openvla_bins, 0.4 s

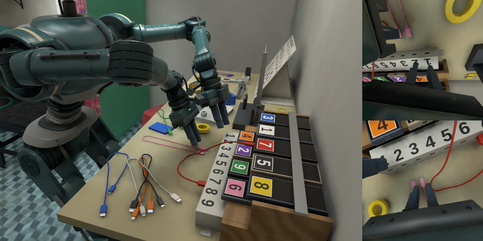R 48 66 881, 39 89 23, -44 40 -81, 18. L 140 8 894, 31 94 14, 68 -32 66, 24. Base. Camera 503, 1 -89 -45

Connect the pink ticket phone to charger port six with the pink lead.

128 131 132 128 128 128 41 126 128 130 128 128 128 56 128 128 128
